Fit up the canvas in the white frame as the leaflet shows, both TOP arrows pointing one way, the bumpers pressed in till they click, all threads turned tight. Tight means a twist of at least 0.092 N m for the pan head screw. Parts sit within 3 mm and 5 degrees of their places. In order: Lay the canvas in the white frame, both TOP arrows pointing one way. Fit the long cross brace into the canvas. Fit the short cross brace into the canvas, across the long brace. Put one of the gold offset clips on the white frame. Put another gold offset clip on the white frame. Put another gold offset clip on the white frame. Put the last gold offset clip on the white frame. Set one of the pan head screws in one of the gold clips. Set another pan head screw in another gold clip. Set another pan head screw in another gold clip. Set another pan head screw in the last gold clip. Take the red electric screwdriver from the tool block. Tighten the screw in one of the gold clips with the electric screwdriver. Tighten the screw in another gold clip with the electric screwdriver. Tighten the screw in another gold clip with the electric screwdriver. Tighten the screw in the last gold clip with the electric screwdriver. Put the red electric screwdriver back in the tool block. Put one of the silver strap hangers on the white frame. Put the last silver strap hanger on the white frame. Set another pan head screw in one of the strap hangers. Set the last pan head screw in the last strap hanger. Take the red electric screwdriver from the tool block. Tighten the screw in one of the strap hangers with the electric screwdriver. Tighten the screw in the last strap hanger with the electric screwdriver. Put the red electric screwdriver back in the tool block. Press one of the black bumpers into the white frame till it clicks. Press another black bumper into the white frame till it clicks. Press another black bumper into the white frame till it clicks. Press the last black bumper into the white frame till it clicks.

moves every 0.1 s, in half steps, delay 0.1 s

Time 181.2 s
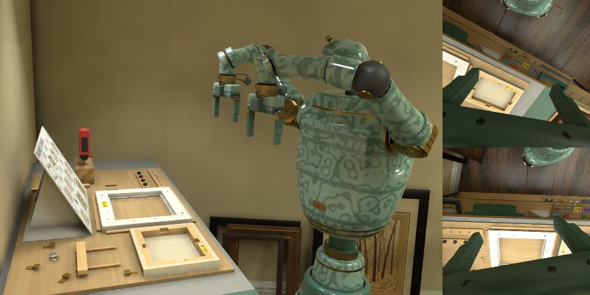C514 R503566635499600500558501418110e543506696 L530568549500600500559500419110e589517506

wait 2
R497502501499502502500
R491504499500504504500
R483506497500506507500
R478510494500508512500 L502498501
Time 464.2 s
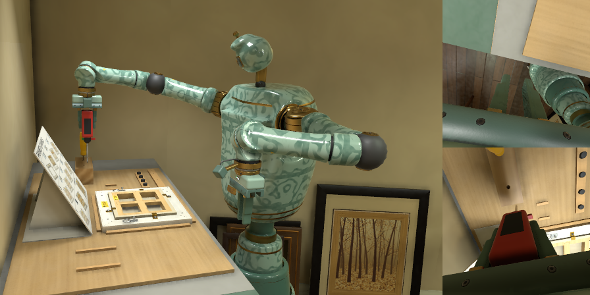C514 R367587659499600499594502534042e429541695 L518612500502600500463500593021e589560496

R575506393
R577506392
R577504392
R575504393
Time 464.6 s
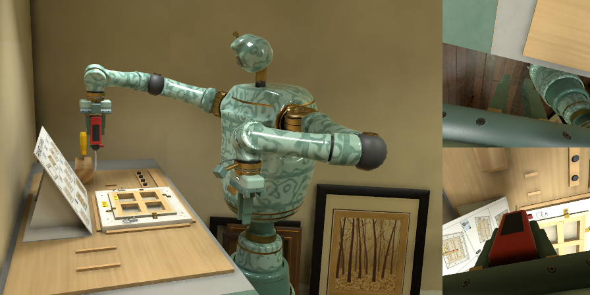C514 R382588636499600499594501534042e428542691 L518612500502600500463500593021e589560496

R576506391
R576506394e492498435
R577506392e499498427
R575504393
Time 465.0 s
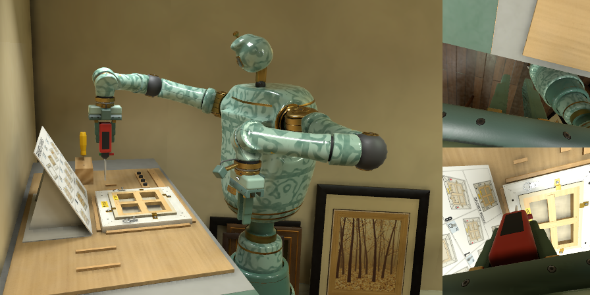C514 R397590613499600499594501534042e426542679 L518612500502600500463500593021e589560496

R575506393
R577506392
R576504391497500501500
R574504395
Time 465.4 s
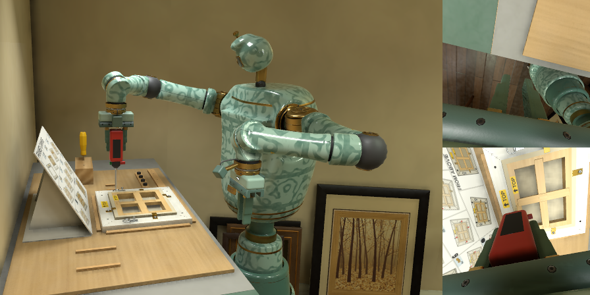C514 R412591591500600499594500534042e427543661 L518612500502600500463500593021e589560496

R573506397
R569506403
R562508416
R542512441
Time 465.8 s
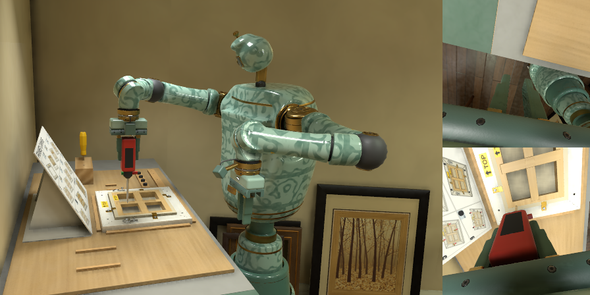C514 R427593569500600499594501534042e434544640 L518612499502600500463500593021e589560496

R525514466
R508508486
R502502497
hold
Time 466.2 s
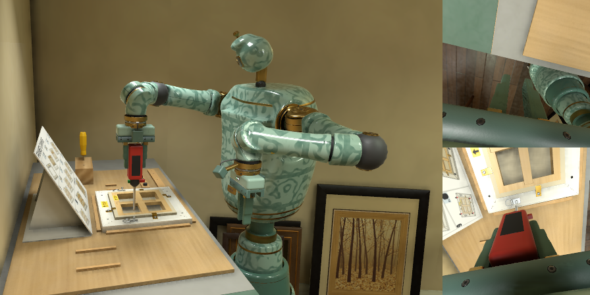C514 R433596560500600499594501534042e438546632 L518612499502600500464500593021e589560496

hold
R500508504
R499520509503500499500
R499520509
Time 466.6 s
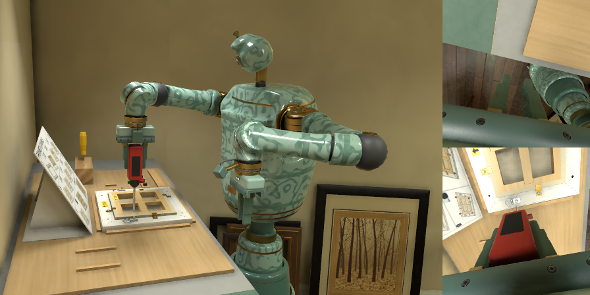C514 R433596560500600498594501534042e438546632 L518612499502600500463500593021e589560496

R500510504
hold
hold
hold
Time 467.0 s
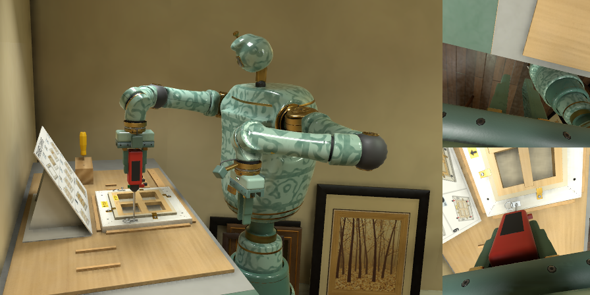C514 R433600561500600500594500534042e438548632 L518612499502600500463500593021e589560496

R501500503
R501506503
R502510501
R502512501
R500516500
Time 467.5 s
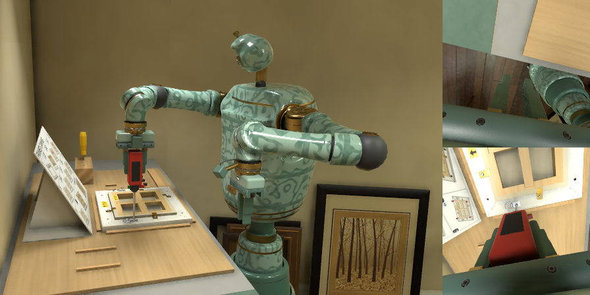C514 R433600561500600499594500534042e438548633 L518612500502600500463500593021e589560496

R500518500
hold
hold
R499518502
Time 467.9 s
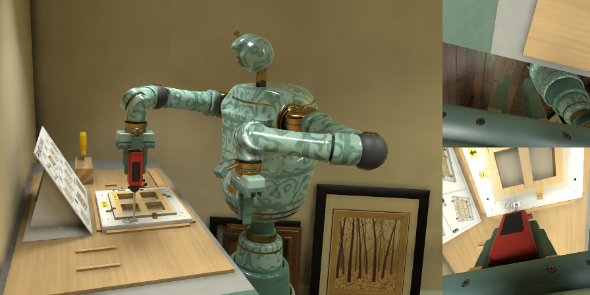C514 R433601561499600500594501534042e438549632 L518612500502600500463500593021e589560496

R499518502
hold
R500518500
hold
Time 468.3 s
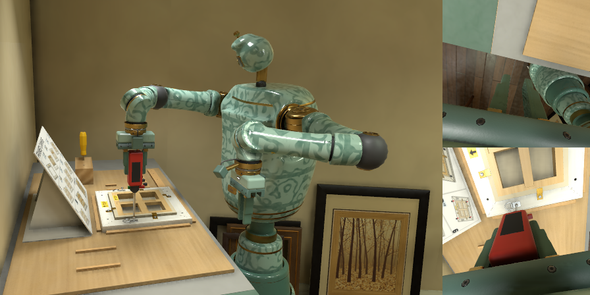C514 R433601561499600499594501534042e437549633 L518612500502600500463500593021e589560496

hold
R499518502
hold
hold
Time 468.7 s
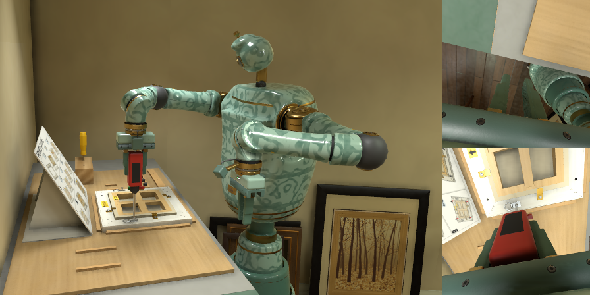C514 R433601561499600500594501534042e438549632 L518612500502600500463500593021e589560496

R500518500
hold
hold
R500516500
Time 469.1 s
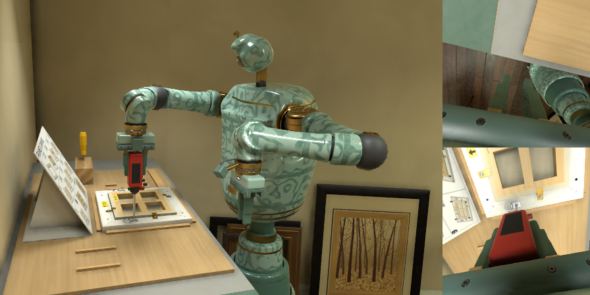C514 R433602561499600500594501534042e437549632 L518612500502600500463500593021e589560496

R499516502
R499518502
hold
R500516500
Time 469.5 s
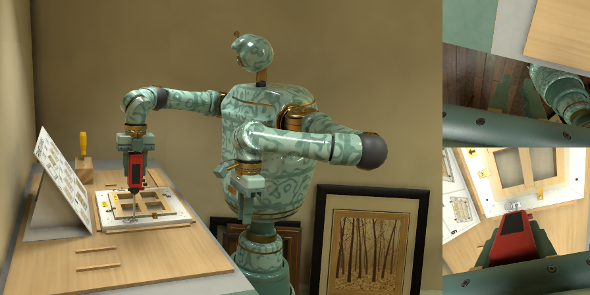C514 R433602561500600499594501534042e437550633 L518612500502600500463500593021e589560496

R500516500
R500516500
R500518500
hold
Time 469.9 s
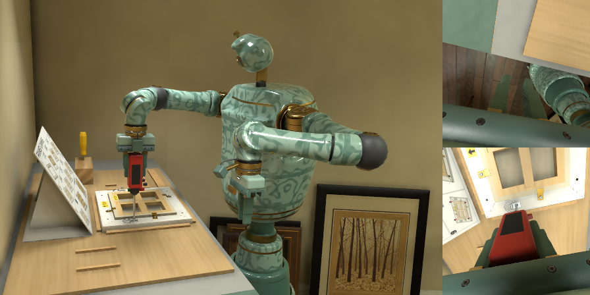C514 R433603561499600500594501534042e437550632 L518612500502600500463500593021e589560496

R499516502
R499518502
hold
hold
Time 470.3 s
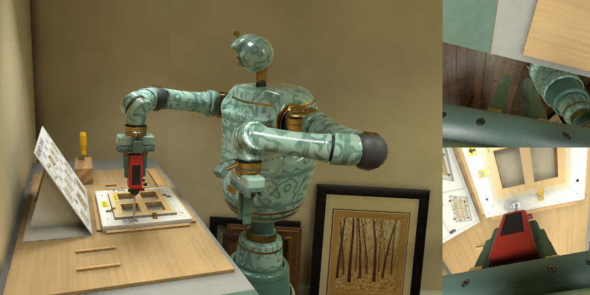C514 R433603561499600500593501536042e437550632 L518612500502600500463500593021e589560496

hold
hold
hold
hold
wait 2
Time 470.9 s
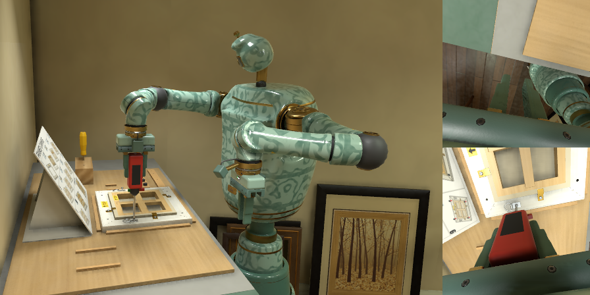C514 R433603561499600499593501535042e437550633 L518612500502600500463500593021e589560496

R500516500501500498500
R499512502501496498500
R499508502500494500500
R500502500
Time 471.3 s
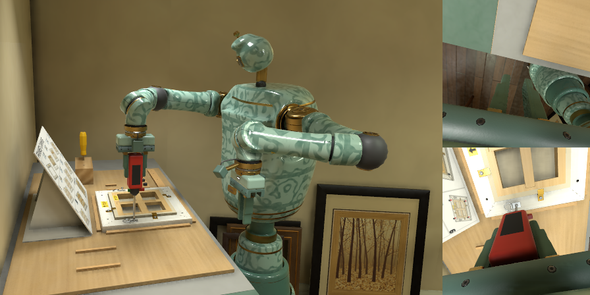C514 R433603561500600499593501537042e437550633 L518612500502600500463500593021e589560496

R500496500
R500490500500498500500
R500490500500498500500
hold
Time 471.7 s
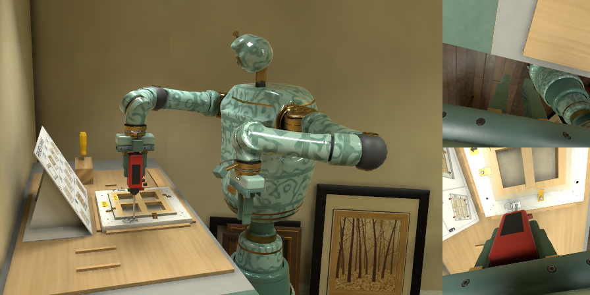C514 R432602561500600499592500539042e437550633 L518612499502600500463500593021e589560496

hold
hold
R501490503
R500482504
R495476516
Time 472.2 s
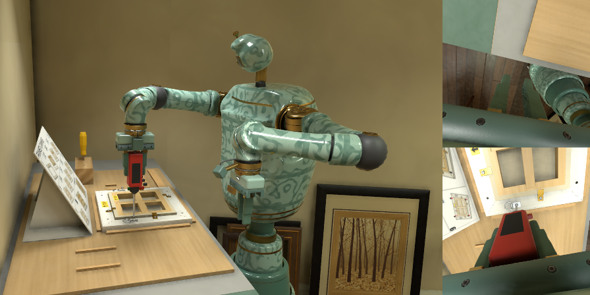C514 R432601561500600499592501539042e437549633 L518612499502600500463500593021e589560496

R490476533
R476480567500502500500
R463484599
R455486620501502498500
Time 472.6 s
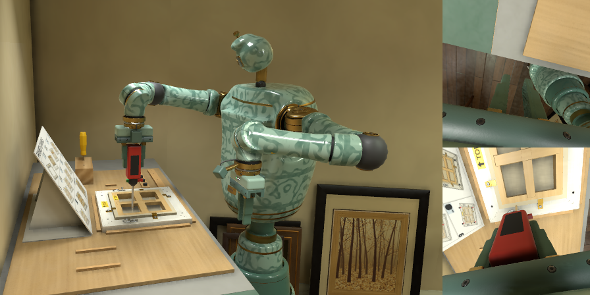C514 R429597571499600499592501538042e434546640 L518612499502600501463500593021e589560496

R454488626501502498500
R452488628501504498500
R454488626
R452490628
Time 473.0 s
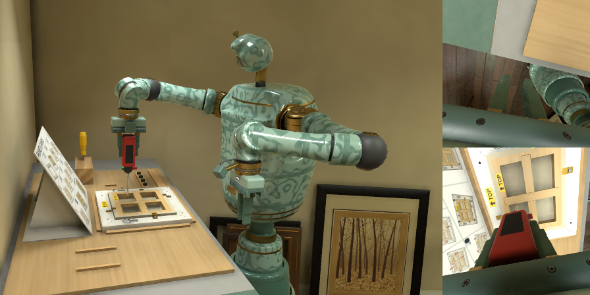C514 R418595600500600498593501536042e426545672 L518612500502600500463500593021e589560496

R452490628500502500500
R457490621500504500500
R460494607
R472502574503502499500
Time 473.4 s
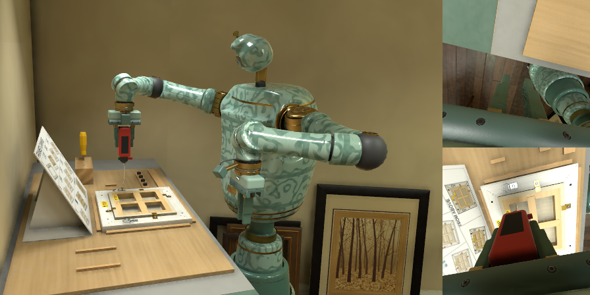C514 R410594622500600498594501535042e427545690 L518612500502600500463500593021e589560496

R483510544
R492510521
hold
hold
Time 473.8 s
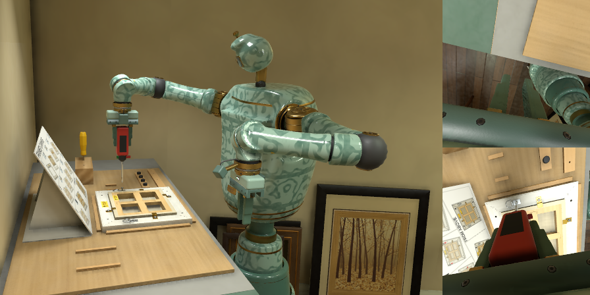C514 R407595631500600499594501534042e430546699 L518612500502600500463500593021e589560496

hold
R502510501
R502522501
R501520503
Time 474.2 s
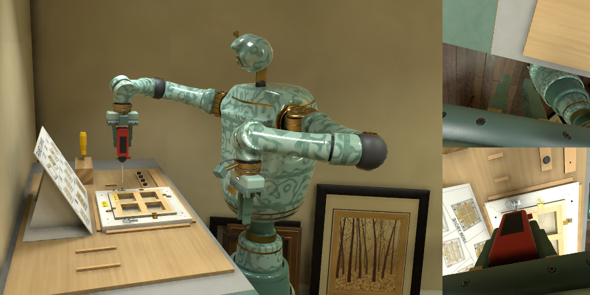C514 R407597631500600499594501534042e430546699 L518612500502600500463500593021e589560496

R501510503
R502502501
hold
hold
hold
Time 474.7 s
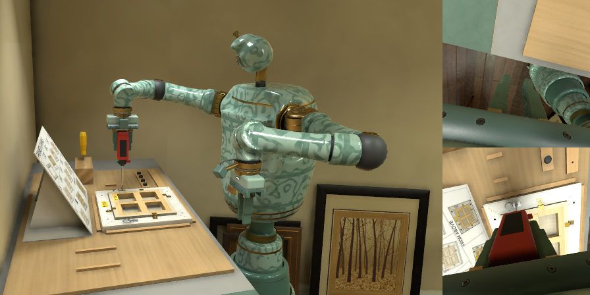C514 R407600631500600499594501534042e429548700 L518612500502600500463500593021e589560496

R502498501
R502502501
R502508501
R500512500
R502514501502500501500
R500516500
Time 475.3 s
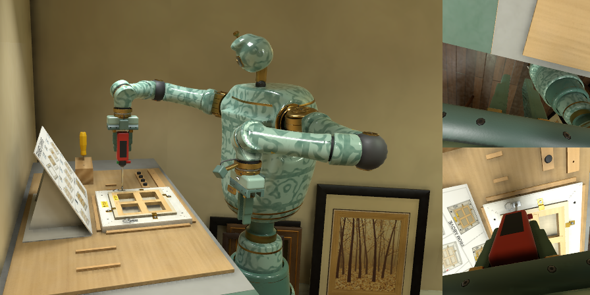C514 R407601631500600499594501534042e429549700 L518612500502600500463500593021e589560496

R499518502
hold
R499518502
R499518502
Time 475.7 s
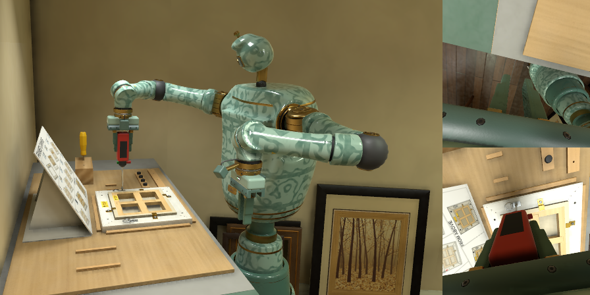C514 R407601631499600499594501534042e429549699 L518612500502600500463500593021e589560496

R499518502
hold
R499518502
R499518502
